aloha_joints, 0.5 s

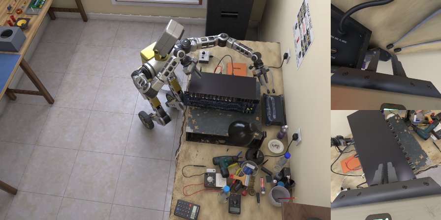R joints 121 15 -63 93 -91 99 54, 413 24 1127, 57 29 -77, 46 -89 0, 12. L joints 83 66 -82 59 105 -47 -27, 621 512 820, 71 -15 -69, 21 98 0, 34. Torso joints 225. Base. Camera 1209 -791 2587, -43 29 -85, 63 77 -6
[1.453, 1.149, -1.425, 1.025, 1.841, -0.824, -0.465, 0.31, 2.105, 0.268, -1.091, 1.616, -1.583, 1.734, 0.945, 0.11, 0.225, 0.000, 0.000, 0.000]

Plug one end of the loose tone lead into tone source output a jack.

[1.436, 1.111, -1.461, 0.946, 1.895, -0.774, -0.517, 0.31, 2.103, 0.269, -1.092, 1.620, -1.584, 1.732, 0.947, 0.11, 0.227, 0.000, 0.000, 0.000]
